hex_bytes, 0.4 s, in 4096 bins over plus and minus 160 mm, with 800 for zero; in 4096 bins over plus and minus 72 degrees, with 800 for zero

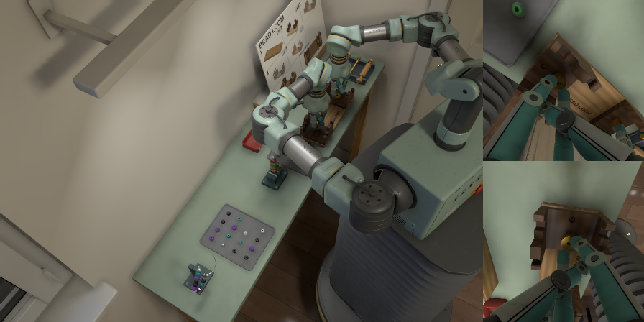R 218 1237 1121, 0 100 0, 60 0 -80, 30, tips 0 34 129, 12 13 155, -15 8 155. L 129 1238 977, 0 100 0, -65 0 76, 30, tips 0 -34 130, 12 -12 155, -15 -8 156. Base. Camera 1309, -9 83 55, 99 11 0

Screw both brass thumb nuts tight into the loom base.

79E81D8068038022CACA38008008008008008008008008008487C07FD7FF8092EBCAC800800800800800800800800800800800800
